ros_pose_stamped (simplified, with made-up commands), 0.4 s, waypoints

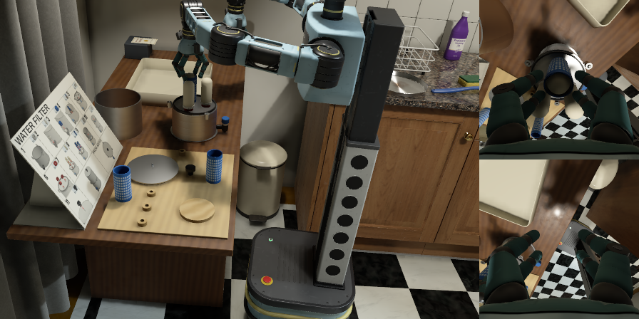R 379 -297 1041, 1 0 -100, -87 -49 -1, 55, tips 18 -36 131, 19 36 131, -19 36 131, -19 -36 131. L 497 -62 1012, 1 -1 -100, -75 -66 0, 44, tips 19 30 131, 19 -30 131, -19 -31 131, -19 30 131. Base. Camera 193 1479 1681, 6 -84 -54, -99 -12 7
right_pose: {position: {x: 0.3789, y: -0.2972, z: 1.0410}, orientation: {x: -0.862, y: 0.507, z: -0.002, w: 0.003}}
right_gripper: {position: 0.0553}
right_thumb: {thumb_x: 0.0182, thumb_y: -0.0360, thumb_z: 0.1310}
right_index: {index_x: 0.0186, index_y: 0.0356, index_z: 0.1309}
right_middle: {middle_x: -0.0186, middle_y: 0.0359, middle_z: 0.1308}
right_ring: {ring_x: -0.0186, ring_y: -0.0361, ring_z: 0.1306}
left_pose: {position: {x: 0.4974, y: -0.0622, z: 1.0118}, orientation: {x: 0.911, y: -0.412, z: 0.004, w: 0.002}}
left_gripper: {position: 0.0443}
left_thumb: {thumb_x: 0.0186, thumb_y: 0.0300, thumb_z: 0.1305}
left_index: {index_x: 0.0186, index_y: -0.0305, index_z: 0.1310}
left_middle: {middle_x: -0.0186, middle_y: -0.0305, middle_z: 0.1309}
left_ring: {ring_x: -0.0186, ring_y: 0.0300, ring_z: 0.1311}
base: {forward: 0.0000, left: 0.0000, turn_left: 0.000}

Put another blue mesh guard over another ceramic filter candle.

right_pose: {position: {x: 0.3787, y: -0.2972, z: 1.0411}, orientation: {x: -0.862, y: 0.507, z: -0.002, w: 0.003}}
right_gripper: {position: 0.0556}
right_thumb: {thumb_x: 0.0185, thumb_y: -0.0353, thumb_z: 0.1308}
right_middle: {middle_x: -0.0186, middle_y: 0.0355, middle_z: 0.1309}
right_ring: {ring_x: -0.0186, ring_y: -0.0364, ring_z: 0.1306}
left_pose: {position: {x: 0.4659, y: 0.0070, z: 1.0409}, orientation: {x: 0.912, y: -0.410, z: 0.003, w: 0.001}}
left_gripper: {position: 0.0498}
left_thumb: {thumb_x: 0.0186, thumb_y: 0.0331, thumb_z: 0.1305}
left_index: {index_x: 0.0186, index_y: -0.0335, index_z: 0.1310}
left_middle: {middle_x: -0.0186, middle_y: -0.0326, middle_z: 0.1309}
left_ring: {ring_x: -0.0186, ring_y: 0.0330, ring_z: 0.1311}
base: {forward: -0.0001, left: 0.0001, turn_left: 0.000}
